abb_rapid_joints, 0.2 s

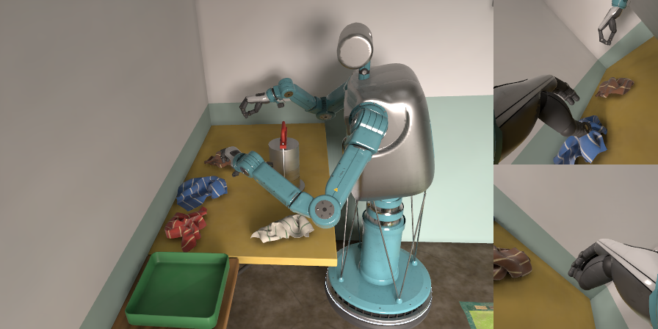R joints 48 34 -28 124 15 -76 36, 607 -198 160, 48 5 -88, 87 9 48, 0, tips 14 57 113, 21 46 117, 5 48 113. L joints 38 42 -17 108 77 -47 -26, 586 184 118, 39 -41 -83, -55 62 -56, 51, tips 15 -13 124, 21 -79 125, 5 -81 125. Torso joints 201. Base. Camera 175 1464 865, 23 -84 -48, -97 -22 -8
T_ROB_R: MoveAbsJ [47.6,34.4,-27.6,123.6,15.2,-76.3,36.5], vmax, fine, tool0;
T_ROB_R: g_MoveTo 0.0;
T_ROB_R: Set_thumb [14.0,57.3,113.2];
T_ROB_R: Set_index [20.8,45.9,116.7];
T_ROB_R: Set_middle [4.5,48.3,113.2];
T_ROB_L: MoveAbsJ [37.9,42.3,-17.4,107.8,77.4,-47.4,-26.1], vmax, fine, tool0;
T_ROB_L: g_MoveTo 51.5;
T_ROB_L: Set_thumb [15.1,-13.5,124.2];
T_ROB_L: Set_index [20.7,-79.2,125.3];
T_ROB_L: Set_middle [4.5,-80.7,125.2];
Set_torso [200.7];
Set_base [0.0,0.0,0.0];

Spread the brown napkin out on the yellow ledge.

T_ROB_R: MoveAbsJ [46.6,34.9,-27.0,124.6,14.8,-75.9,37.0], vmax, fine, tool0;
T_ROB_R: g_MoveTo 38.2;
T_ROB_R: Set_thumb [14.1,20.9,123.7];
T_ROB_R: Set_index [22.8,76.0,125.1];
T_ROB_R: Set_middle [3.6,73.4,124.3];
T_ROB_L: MoveAbsJ [41.9,35.5,-21.7,101.4,82.1,-47.1,-36.1], vmax, fine, tool0;
T_ROB_L: g_MoveTo 47.0;
T_ROB_L: Set_thumb [15.2,-15.4,124.2];
T_ROB_L: Set_index [20.7,-77.0,125.3];
T_ROB_L: Set_middle [4.5,-78.4,125.2];
Set_base [0.0,-0.1,0.0];
